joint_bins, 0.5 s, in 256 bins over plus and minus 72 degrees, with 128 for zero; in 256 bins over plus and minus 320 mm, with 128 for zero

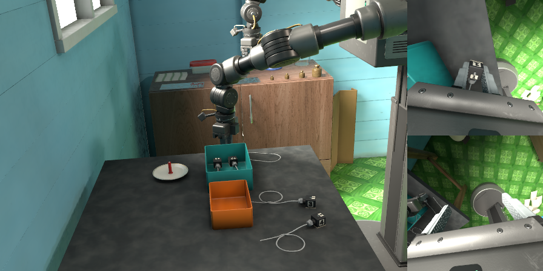R joints 121 19 -127 117 -55 15 -146, 470 -170 253, 0 0 -100, -52 -86 0, 110. L joints 79 -1 -116 48 -63 8 -68, 609 91 18, 1 0 -100, -53 -85 0, 27. Torso joints 801. Base. Camera 702 1538 685, -1 -92 -38, -100 4 -8

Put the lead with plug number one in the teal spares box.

128 128 128 128 128 128 128 255 139 134 135 145 119 126 135 0 128 128 128 128
